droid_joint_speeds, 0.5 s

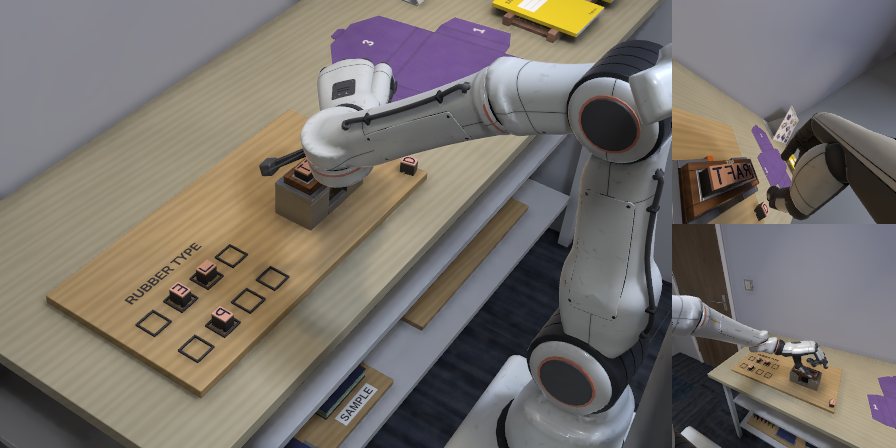R joints 2 -1 129 -108 68 84, 544 -241 144, 3 -61 -80, 59 -63 50, 31, tips 21 30 176, 21 104 178, 9 61 105, -14 57 94, -30 55 84. Torso joints 374. Base. Camera -112 888 1106, 39 -63 -67, -83 -55 4

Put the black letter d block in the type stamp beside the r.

[-0.01, 0.15, -0.13, 0.00, 0.43, 0.34, 0.77, 0.000, 0.000, 0.000, 0.000, 0.000, 0.000, 0.000, 0.000, 0.000, 0.000, 0.000, 0.000, 0.000, 0.000, 0.000, 0.000, 0.000, 0.000, 0.000]
